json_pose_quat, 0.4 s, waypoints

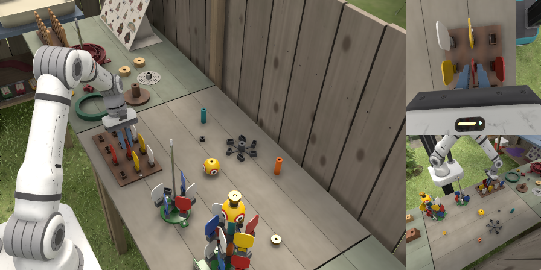R 433 346 928, 0 -35 -94, -100 2 0, 15. Base. Camera 98 -665 1939, 40 61 -68, 84 -54 1
{"arm": {"position": [0.433, 0.346, 0.928], "rotation": [0.124, 0.689, -0.703, 0.124], "gripper": 0.015}, "base": [0.000, 0.000, 0.000]}

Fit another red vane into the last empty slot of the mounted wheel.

{"arm": {"gripper": 0.000}}
